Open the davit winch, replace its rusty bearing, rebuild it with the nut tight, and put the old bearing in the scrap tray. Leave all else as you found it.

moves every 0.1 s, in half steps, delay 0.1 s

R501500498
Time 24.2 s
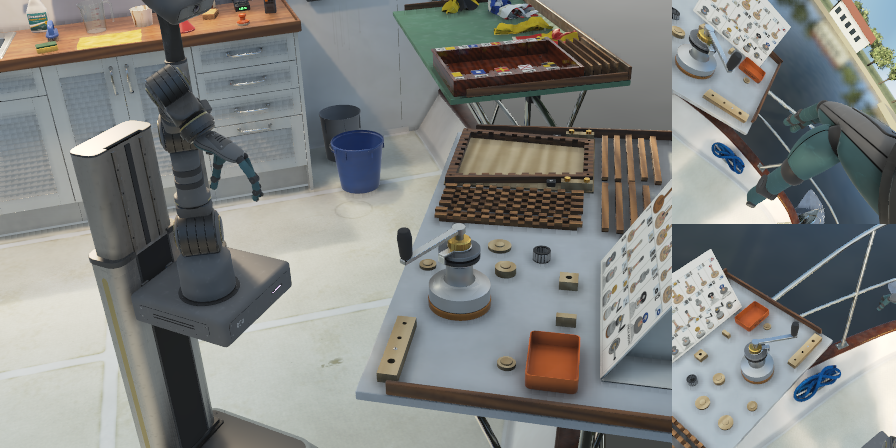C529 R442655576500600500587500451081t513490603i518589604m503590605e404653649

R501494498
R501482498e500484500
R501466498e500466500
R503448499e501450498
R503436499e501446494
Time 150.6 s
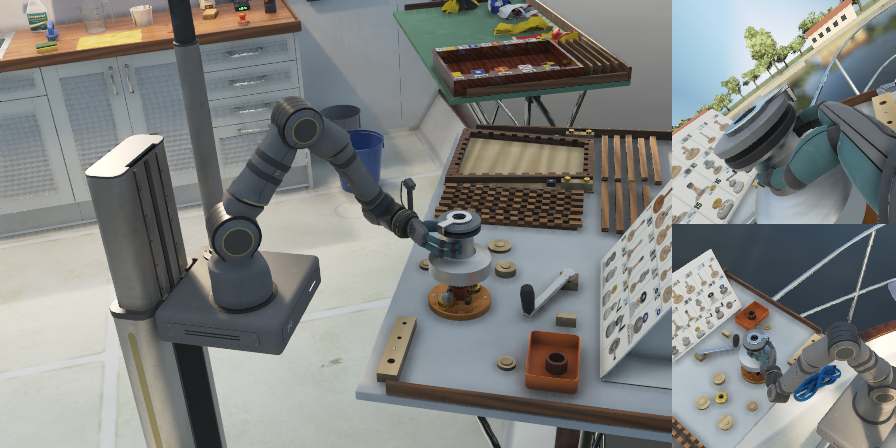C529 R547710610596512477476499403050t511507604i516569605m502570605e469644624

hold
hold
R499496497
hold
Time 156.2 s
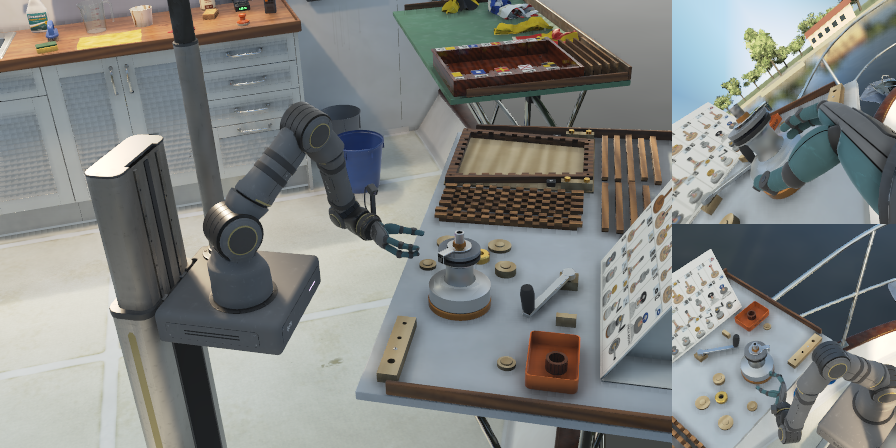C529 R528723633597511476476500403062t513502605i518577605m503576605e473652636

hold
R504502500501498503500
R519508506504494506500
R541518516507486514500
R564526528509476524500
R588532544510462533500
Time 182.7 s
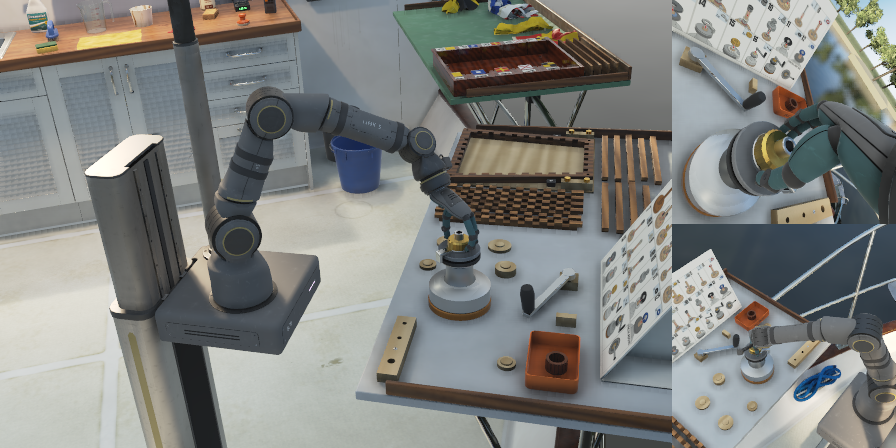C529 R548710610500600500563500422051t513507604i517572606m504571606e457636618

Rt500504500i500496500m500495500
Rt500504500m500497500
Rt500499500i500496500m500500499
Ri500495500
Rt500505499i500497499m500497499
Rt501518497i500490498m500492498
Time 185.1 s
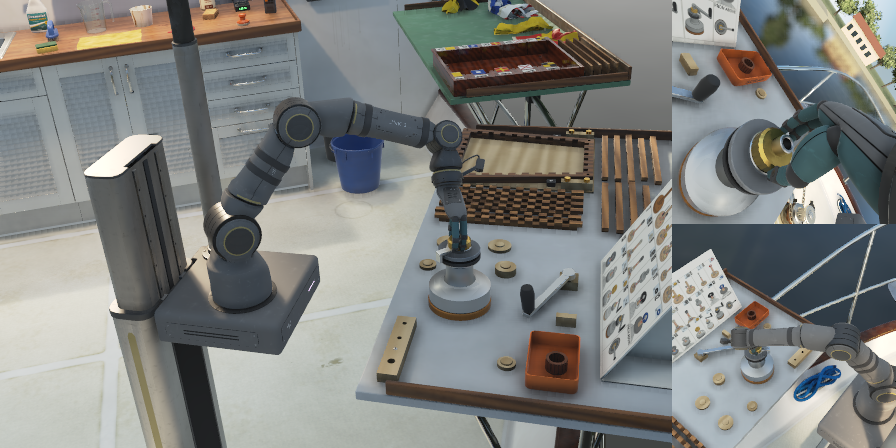C529 R547710610499600500500500400035t505516603i519565605m503563605e470644624

R509498499501522498500
hold
hold
hold
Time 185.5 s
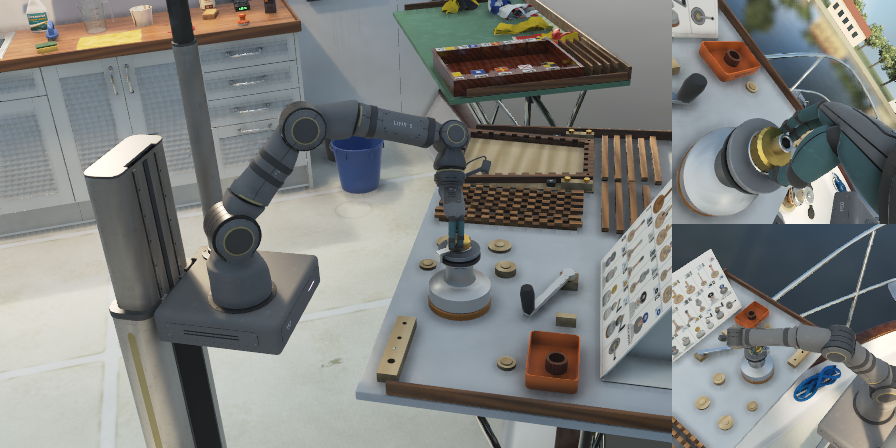C529 R547710610499600500487500401034t504517603i519565605m503562605e472647625

Rt519523494i498484497m500492498
Rt517520495i497488498m500494498
Rt515507502i498499502m500503501
Rt512488504i499512502m501511502
Rt507476501i502521499m501524501
Rt504479499i502519497m501521500
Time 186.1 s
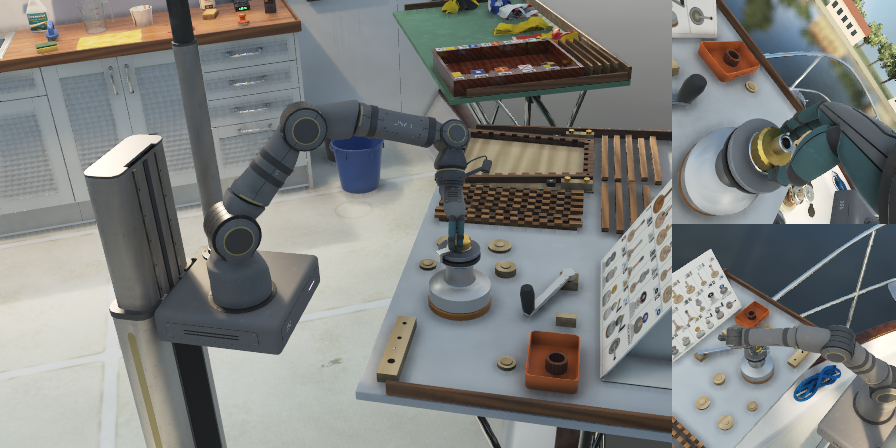C529 R547710610500600500486500401041t507514605i518570607m503566606e472647625

Rt501483497i502512497m502517499
hold
hold
R501478498t501500500i500499500m501498499
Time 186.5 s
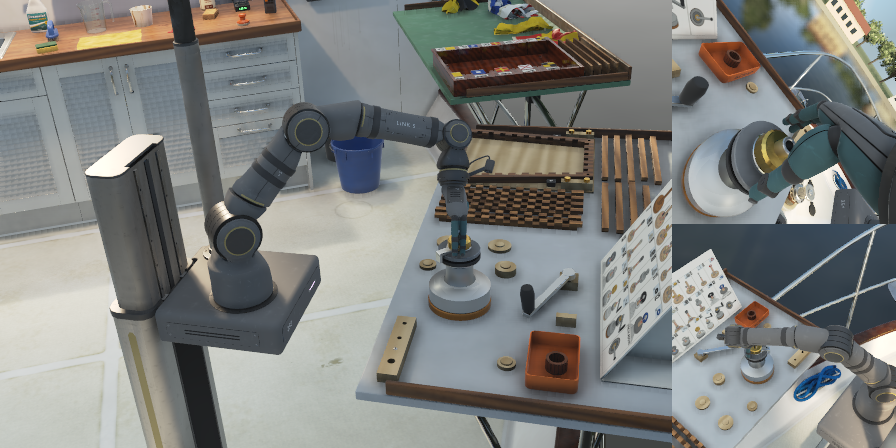C529 R548710610500600500485500401081t512492604i520589604m505589606e473647625

R501458498t500503501i500497501
R501442498t500506502i500498501m500498500
R499444497500494500500t500502500i500498500m500498500
R499460497500472500500
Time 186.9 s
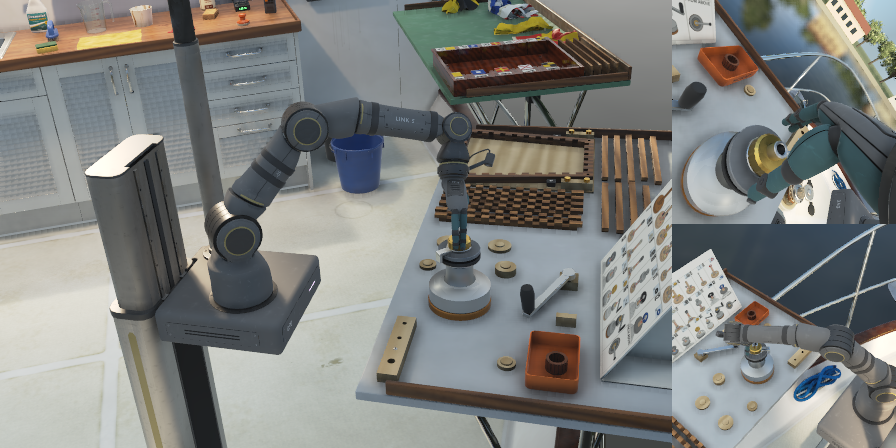C529 R548705610500600500485500401081t513493604i520587605m506587605e472647625

R499478497500444500500t500499500
R498492499500424500500
R498496499500414500500
R498498499500412500500
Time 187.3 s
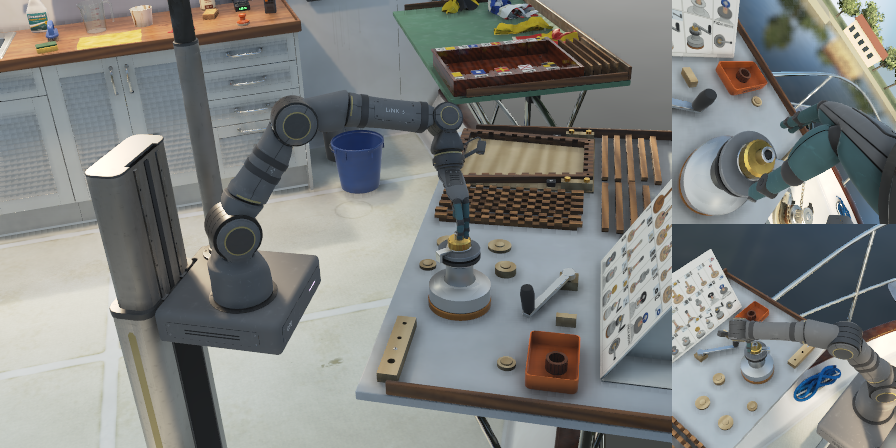C529 R548700610500600500509500400078t513493604i519582606m506586605e466642623

R501498498500410500500
R501500498500410500500
R501498498500412500500
R499498497500412500500
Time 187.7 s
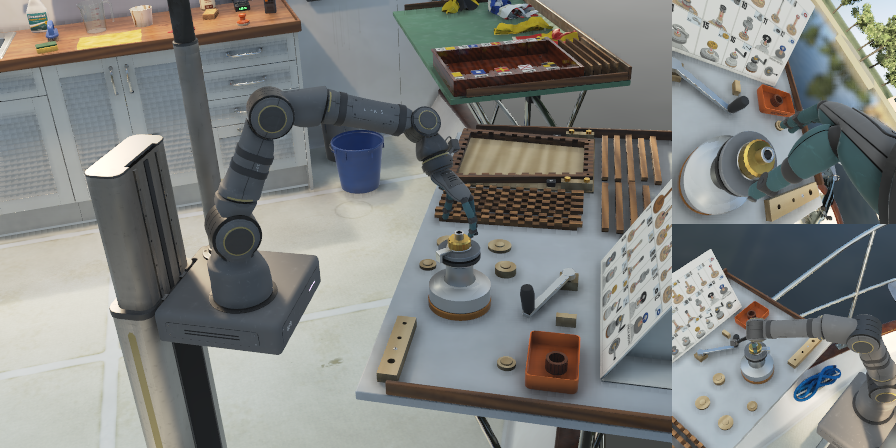C529 R548700610499600500556500417078t513494605i519582606m506586605e456635618

R502498496501414498500i501503499m500499500
R507498494501428498500t500503501i500504499m500498500
R515498489502444496500t500509502i500501500m500495501
R522498485501454494500t500501500i500501499m500499500
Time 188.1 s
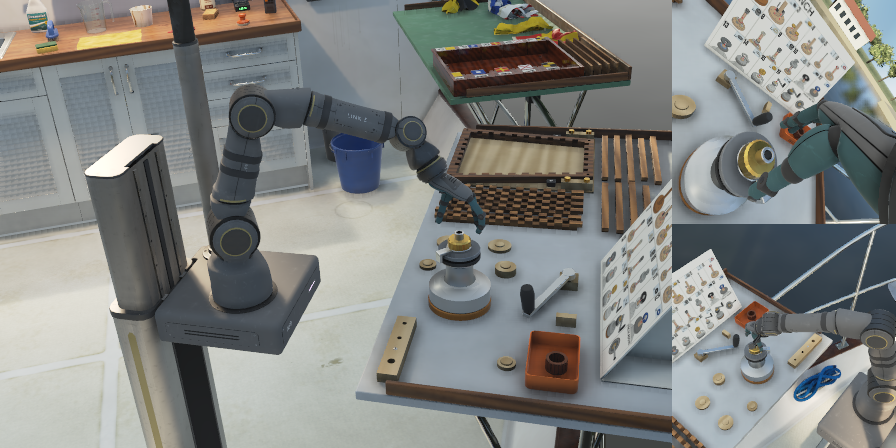C529 R548700610500600500588500453077t513494605i520582606m506585605e448632613

R527500483501454494500t500506501i500499500m500496500
R529500482501452492500t500496499i500502499m500500499
R532498481501450492500t500499499i501501499m500499500
R532498481501450492500i501502499
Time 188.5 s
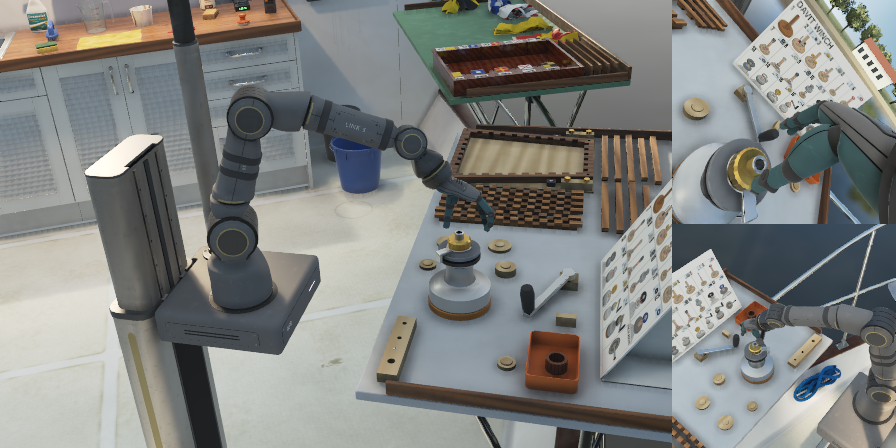C529 R552700608503600501597497478069t513499606i519580607m505581605e449632611

R530498480501450492500t500501499i501502498m500499500
R529500482501450492500i500503498
R529500482501450492500t499501500i500504498m500498500
R529502482501448492500t500503500i500507498
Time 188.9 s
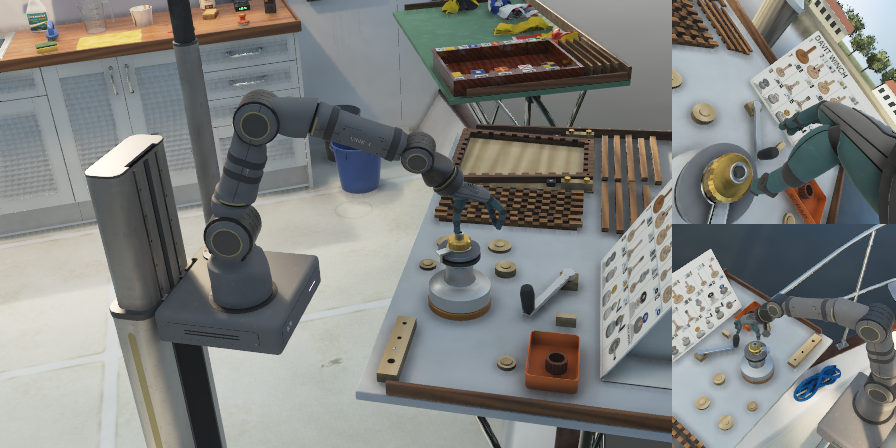C529 R557700605507600503600493506069t513498605i520579607m505581605e453634607

R529502482501448492500t500511501i500503499m500494500
R529504482501448492500t500501500i500503498m500498500
R527506483501450492500t499500500i500499499m500499500
R527508483501450492500t500499500i500502499m500499500
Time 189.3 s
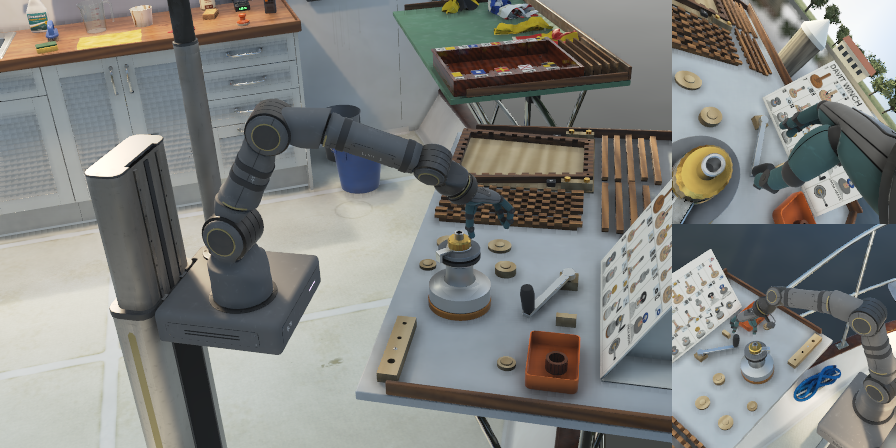C529 R562700603509599506594489534061t513505605i520580607m505577605e459637601

R525510482501450492500t500509500m500494500
R531516478501454494500t500500499i501505498m500499500
R537526475502460494500t500500499i501499498m500498500
R550552465502474496500i501498498
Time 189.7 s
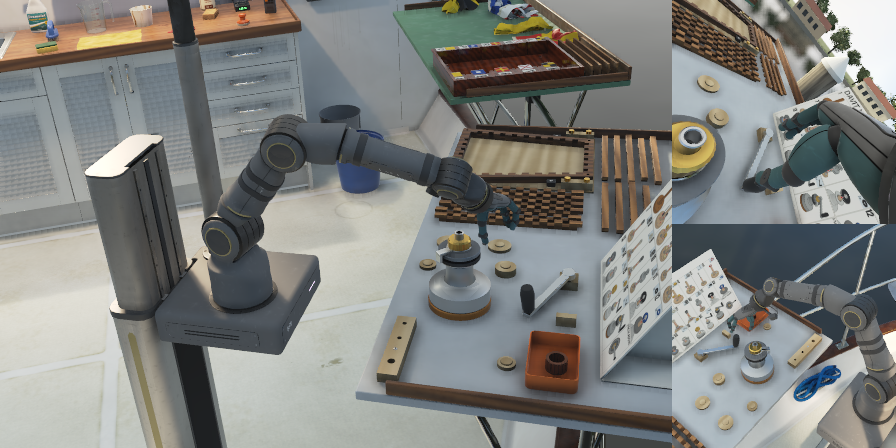C529 R567702600511599509580485558056t513507605i519578607m505574605e467643593

R561574454501486498500t500501500i500497498m500498500
R559586454t500504500i500505499
R547578461t500513500i500501501m500494500
R527554477t500501500i500499500m500499500
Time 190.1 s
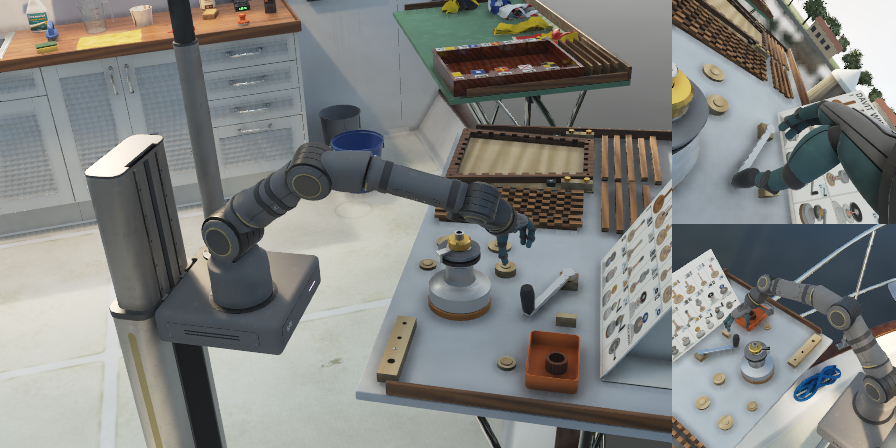C529 R576712594511599511572484567057t513506604i520577606m505573605e478657587

Rt500506500i500493500m500497500
Rt500494500i500496499m500503500
R501500498
hold
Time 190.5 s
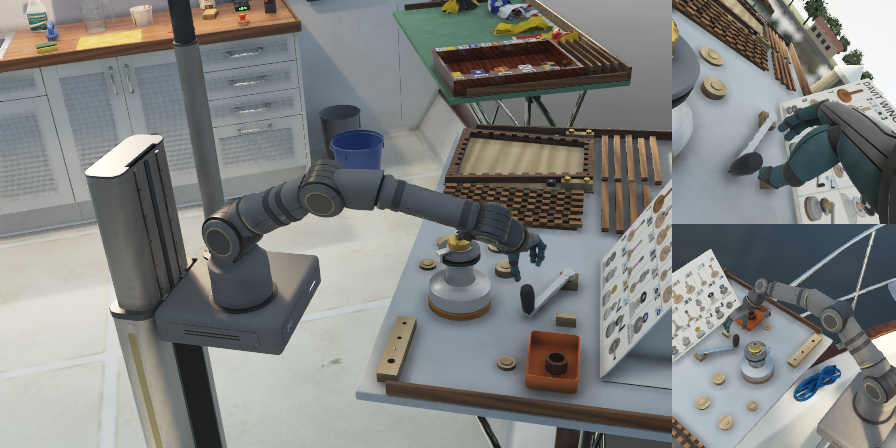C529 R579719591512599511572484567048t513511604i520573606m505570605e482663586

hold
hold
R502522501t500502500i500499500m500499500
R504544502501500498500t500508500i500496500m500496500
R505564504t500501500i500499500m500499500
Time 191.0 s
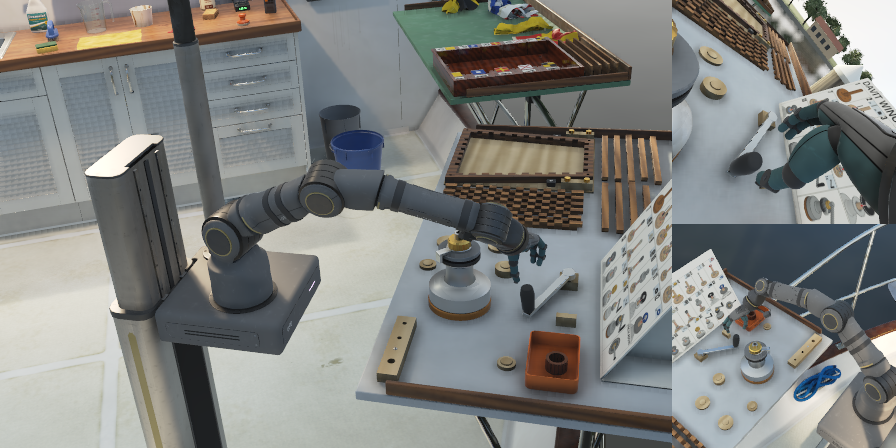C529 R579719591512599511572484567054t513506604i520573605m505573605e482663586

R505566504t500506500i500496500m500497500
R506564507t500501500i500498500m500498500
R506560507t500502500
R506556507t500508499i500496500m500495499
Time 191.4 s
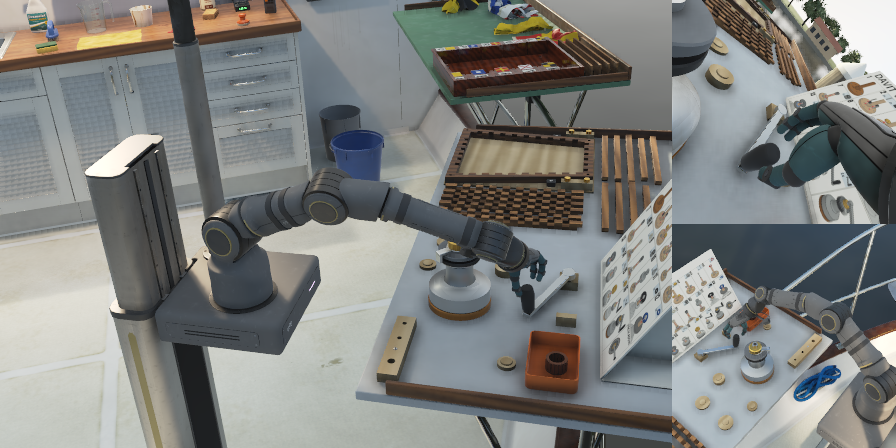C529 R580730592512599511572483567045t513512604i520569605m505570605e484667584

R507552505t500499500i500499500m500499500
R506534502t500507500i500496500m500496500
R502518501t500498500i500498500m500499500
hold
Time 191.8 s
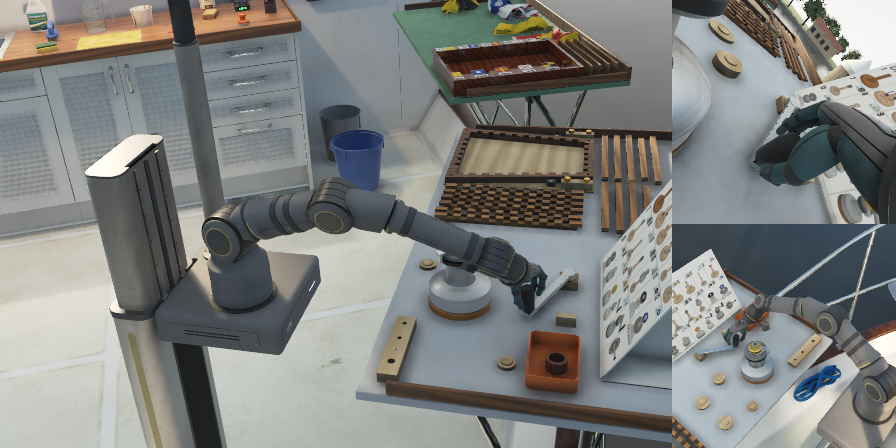C529 R581739593512599512572483567040t513515604i520567605m505567605e486672584

Rt500501500i500498500m500498500
Rt500504500i500495500m500496500
Rm500496500
Rt500504500i500495500m500495500
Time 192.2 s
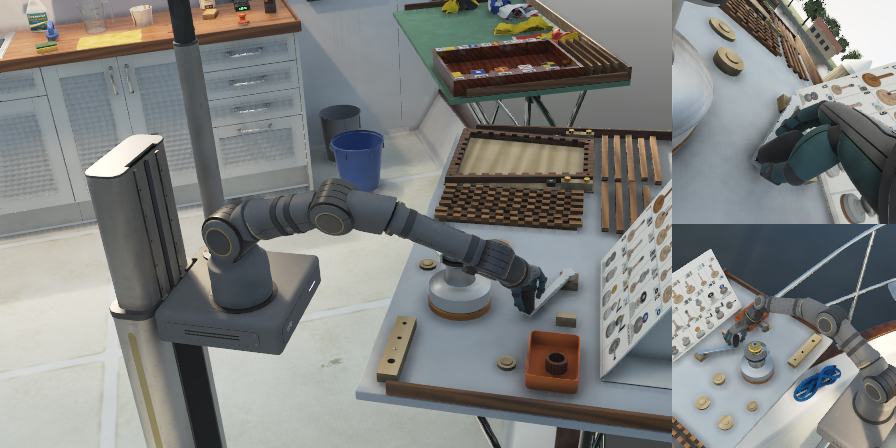C529 R581739593512599511572483567035t513516604i520564605m505564605e486672584

Rt500504500i500495500m500496500
Ri500495500m500496500
Rt500498500i500495500m500496500
Rt500498500i500495500m500496500
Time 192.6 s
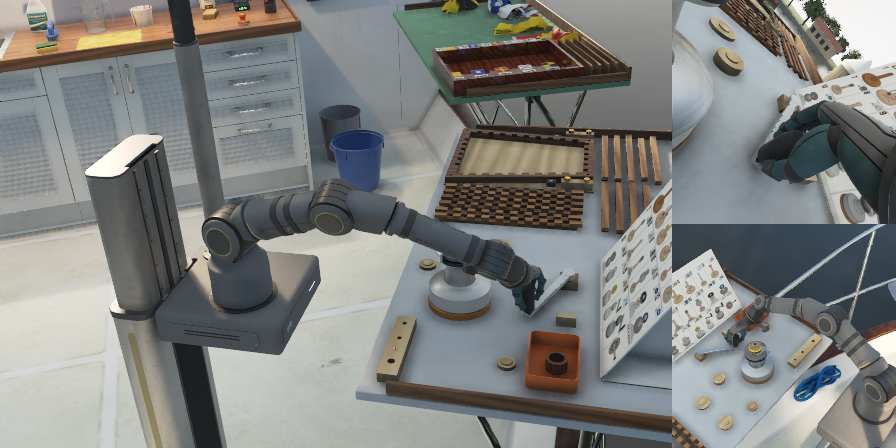C529 R581739593512599511572483567026t513520605i520557605m505559605e486672584

Ri500499500m500496500
Ri500501500m500496500
Rm500495500
Rt501508499i499495499m500498499
Rt501513497i499492498m500496498
Rt501511498
Rt501512497m500495497
Rt501512497i499493498m500494497
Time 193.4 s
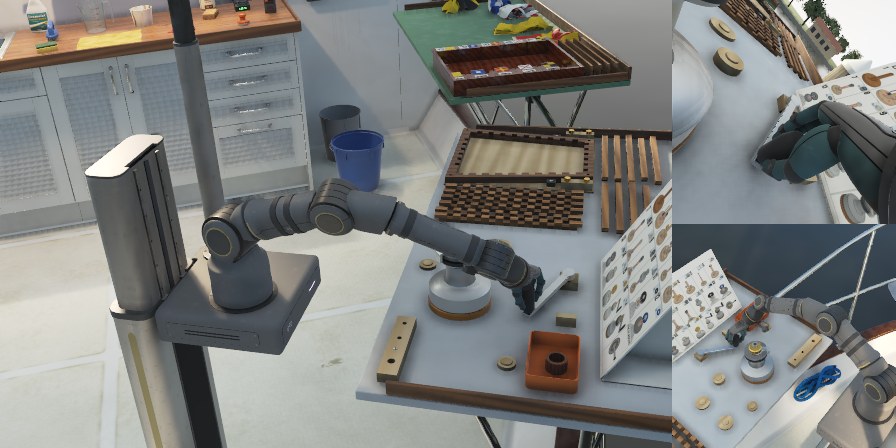C529 R581739593512599511572483567022t513520604i520554605m505554605e486672584

hold
Rm499495498
hold
hold
R502490501497500503500
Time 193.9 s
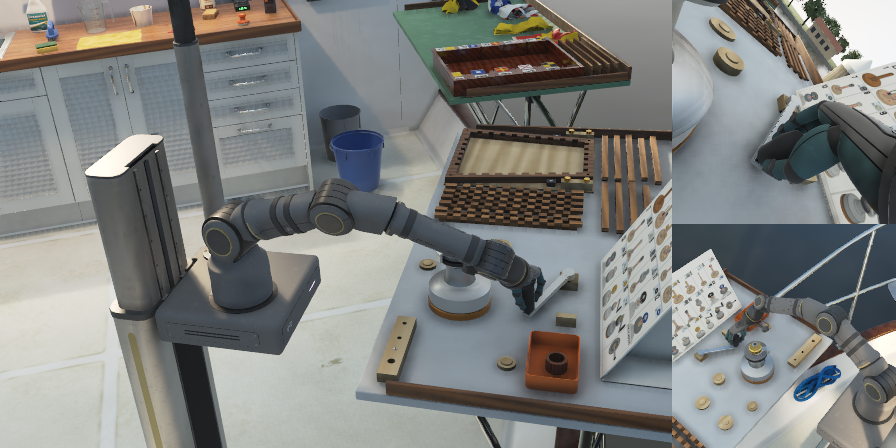C529 R581739593512599511572483567021t513520604i520554605m505554605e486672584

R504480502493500506500
R507472505492500509500
R507470505492500509500
R505470504492500508500
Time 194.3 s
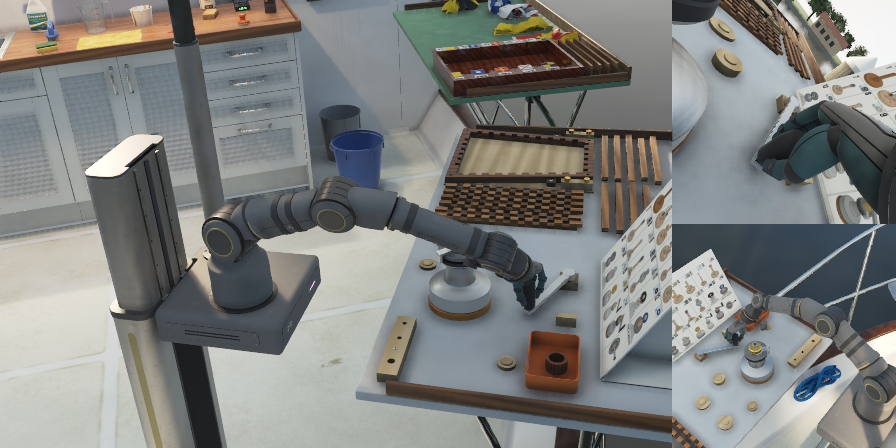C529 R582736593509599508573488568021t513520604i520554605m505554605e487672586

R503472503495500507500t501514497i499492498m500494498
R500476500t501516496i499490497m500493498
R500478500t501517495m500492497
R500478500i498489497
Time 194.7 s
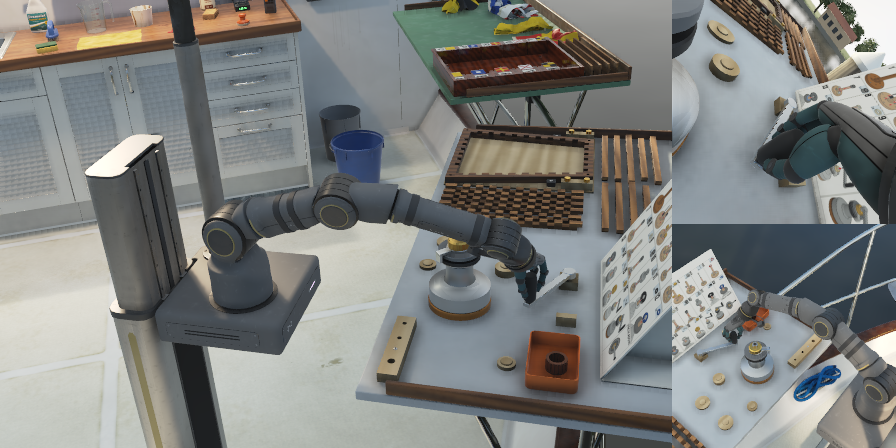C529 R582733594505600505573493568021t512521604i521554605m505554605e488672589

R500474500
R498464499
R498456499
R498462499
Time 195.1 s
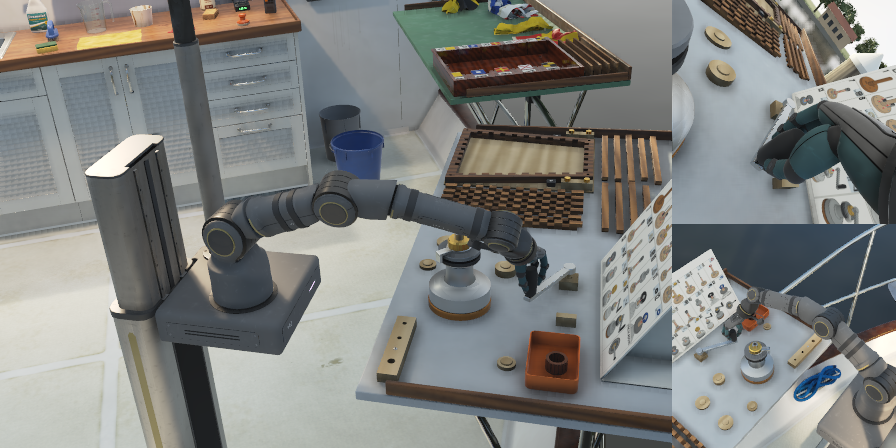C529 R582728594505600505573493568021t512521604i520554606m505554605e488671589

hold
R501490498
hold
hold
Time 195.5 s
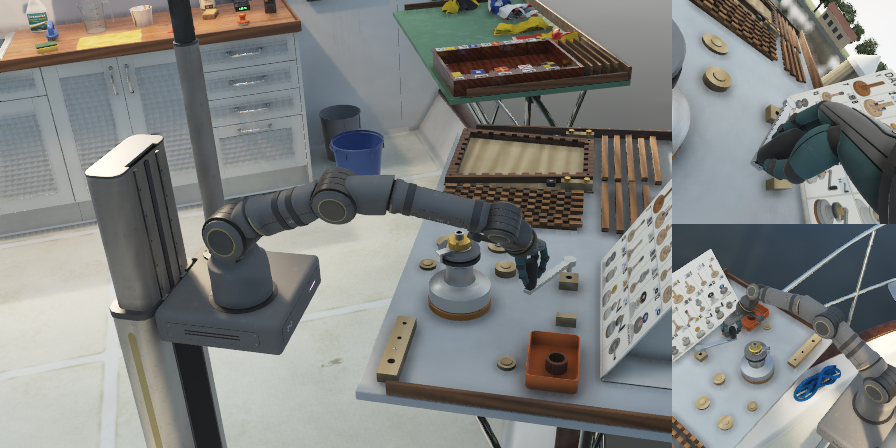C529 R582725594505600505573493568021t512521604i520554606m505554605e487669589

hold
R486474498
R473448497
R457418494
R449404493
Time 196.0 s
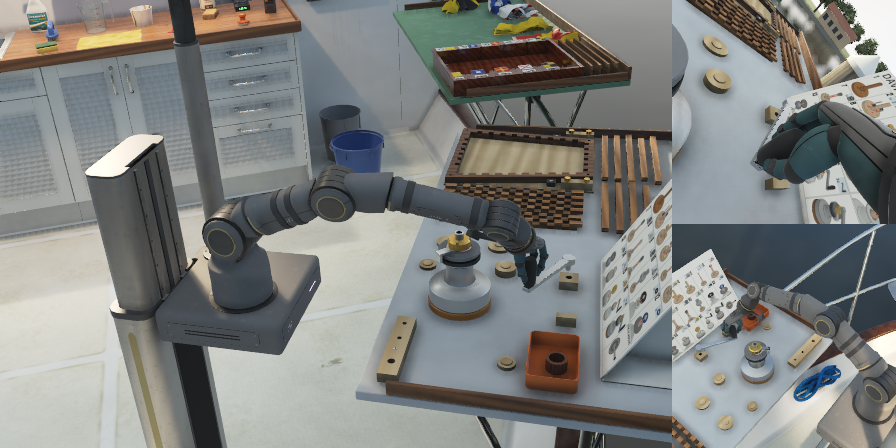C529 R581722594505600505573493568021t512521604i520554606m505554605e486667589

R442398493
R438398493
R433400493500502500500
R428404491500504500500t502516496i498488496
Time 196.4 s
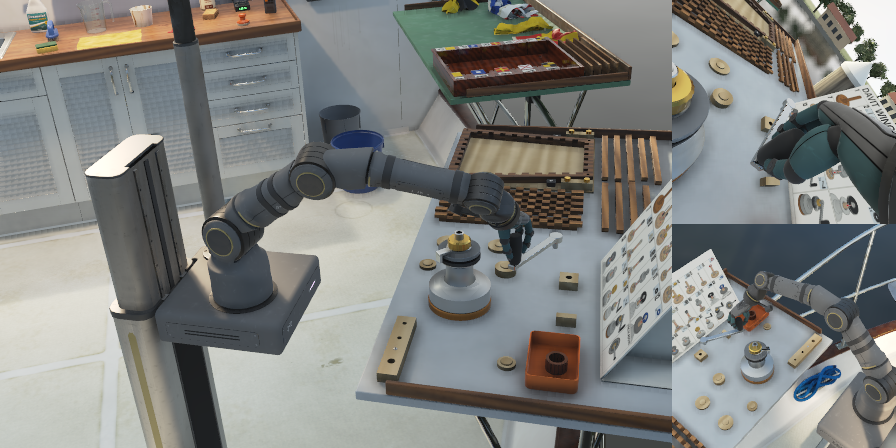C529 R572706593506600505573493568021t512521604i520554606m505554605e477654590

R421410490499508502500
R415418490499508502500
R411430490498508504500
R406442490499508502500
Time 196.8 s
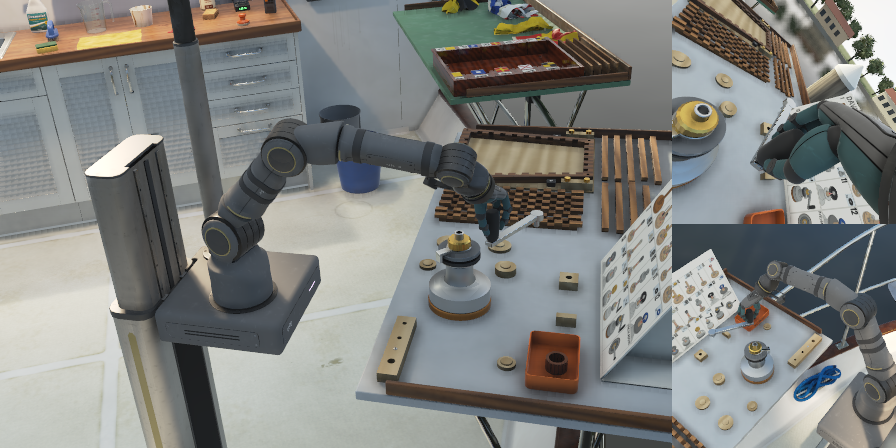C529 R560691591505600504575493565021t512521604i520554606m505554605e465642592

R405458488
R405472488
R405488488
R407498488
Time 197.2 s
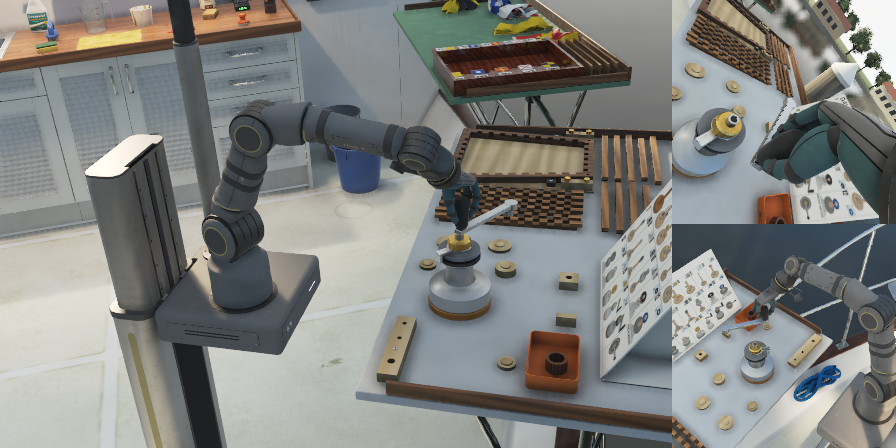C529 R545684590505600503578494563021t512521604i520554606m505554605e451634598

R406502490
R407504488
R413504489
R424506489
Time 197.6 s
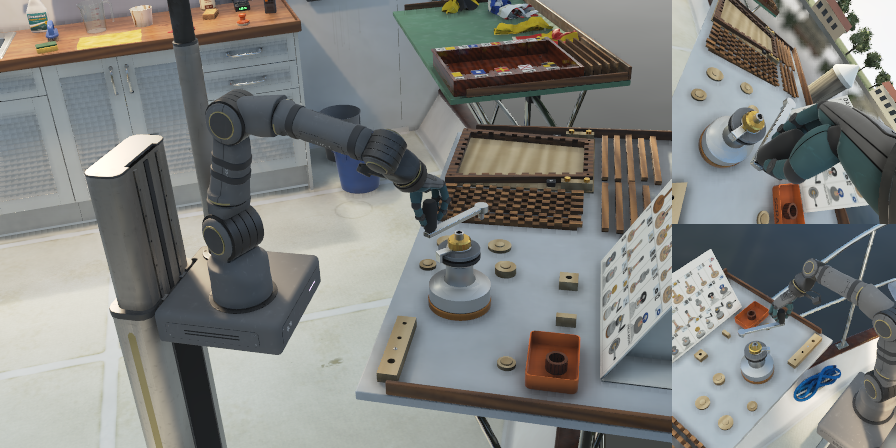C529 R529684588505600503578494562021t512521604i520554606m505554605e440631605

R450502494
R474502495t503517495m500493497
hold
hold
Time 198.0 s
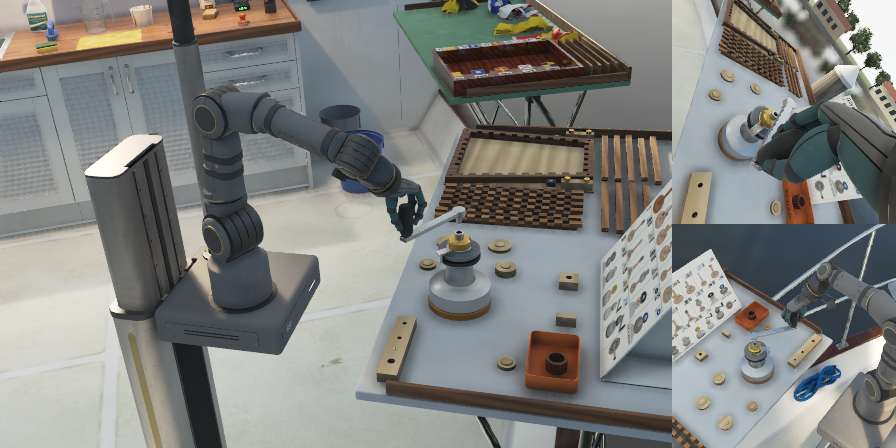C529 R519684587505600503578494563021t512521604i520554606m505554605e434630610

hold
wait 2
R500504500
R500508500
R500512500
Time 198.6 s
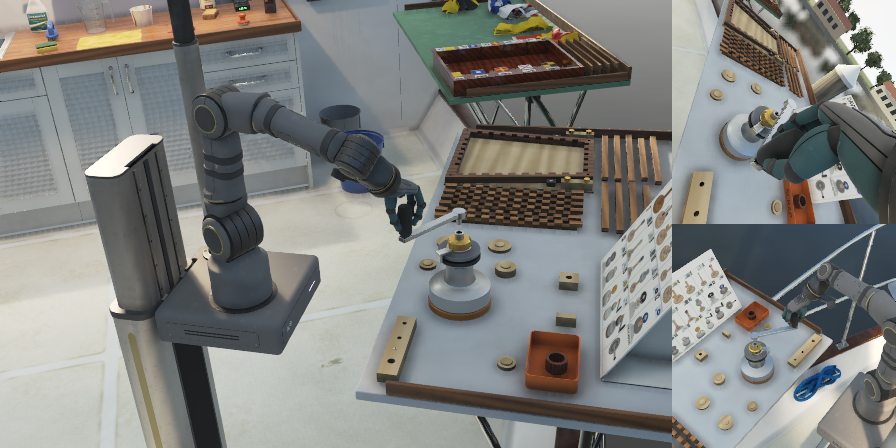C529 R519685587505600503578494563021t513521604i520554606m505554605e434630609

R501512498
R501510498
hold
hold
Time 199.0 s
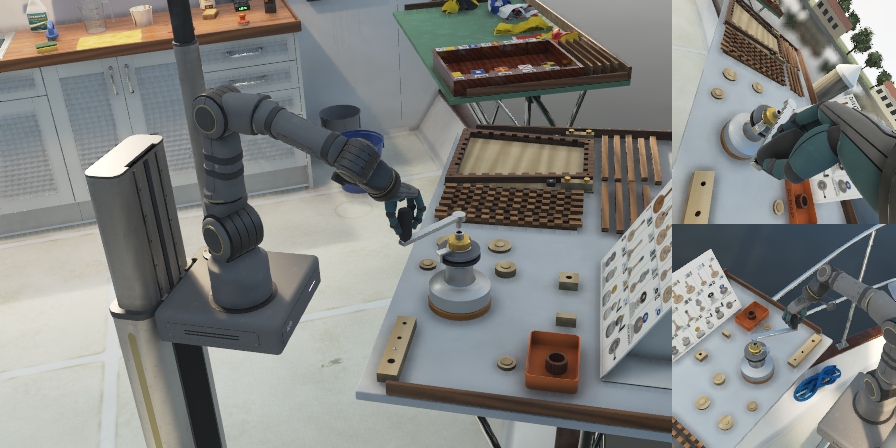C529 R519687587505600503578494563021t513521604i520554606m505554605e434630609

hold
R498506499
R496514498
R497520497
R499522497i497488495m500494498
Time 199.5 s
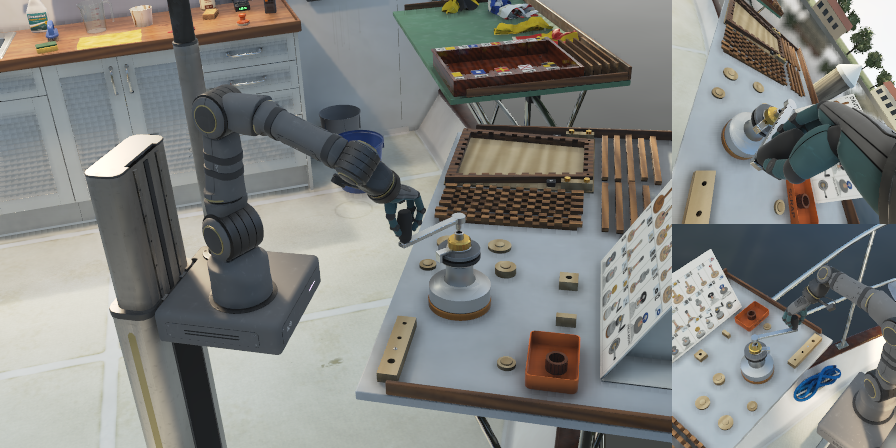C529 R519688587505600503578494563021t513521604i520554606m505554605e434630609

R501524498
R500522500
R501516498
R501508498
